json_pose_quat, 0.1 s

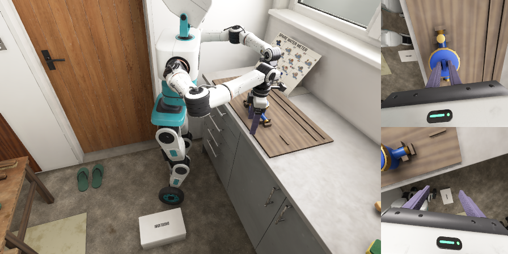R 410 -351 1059, 1 0 -100, -6 -100 0, 95. L 496 -95 1023, 0 0 -100, 92 38 0, 22. Base. Camera 176 -1122 1719, -5 74 -67, 100 8 2
{"right": {"position": [0.410, -0.351, 1.059], "rotation": [0.000, 1.000, -0.028, 0.003], "gripper": 0.095}, "left": {"position": [0.496, -0.095, 1.023], "rotation": [0.001, 0.556, 0.832, -0.001], "gripper": 0.022}, "base": [0.000, 0.000, 0.000]}

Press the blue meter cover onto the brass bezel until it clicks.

{"right": {"position": [0.409, -0.351, 1.059]}, "left": {"position": [0.496, -0.095, 1.024], "rotation": [0.001, 0.556, 0.831, -0.002], "gripper": 0.026}}
